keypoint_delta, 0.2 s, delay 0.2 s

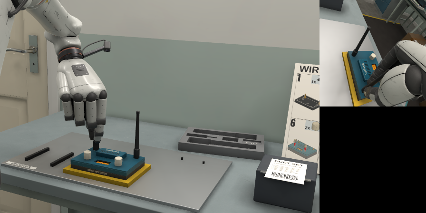R -153 313 961, 8 100 4, 45 0 -90, 0, tips 21 54 177, 23 80 178, 9 64 89, -14 61 80, -31 59 72. Base. Camera 396, 1 24 97, 100 -4 0

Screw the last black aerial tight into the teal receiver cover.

R501501511516500483483500482t504518494i502486495m500500500r500500500l501500501 B500500500
